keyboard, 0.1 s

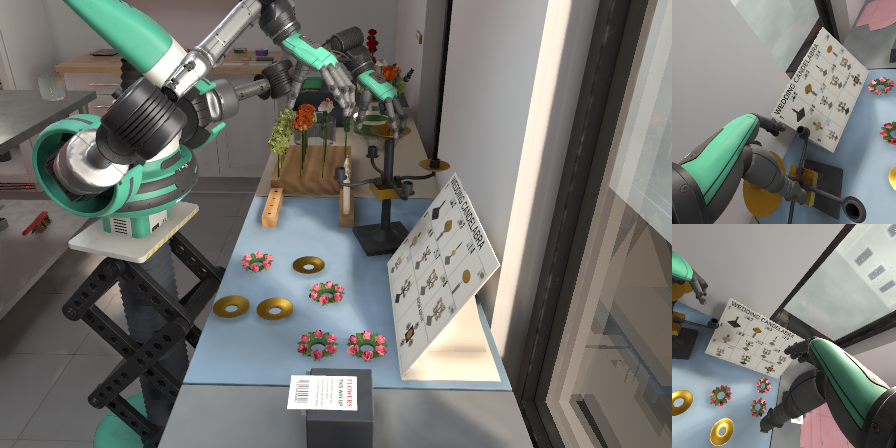R -31 273 1019, -1 100 0, 97 1 -23, 96, tips 15 -12 123, 21 106 124, 4 106 125, -13 107 122, -28 104 102. L 104 395 1256, 0 100 0, -82 0 57, 96, tips 15 8 124, 24 -102 125, 6 -102 125, -10 -40 66, -22 -39 60. Base. Camera 743, 0 46 89, 100 -1 0

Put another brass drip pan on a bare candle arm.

L> a13 f9 s17 e2
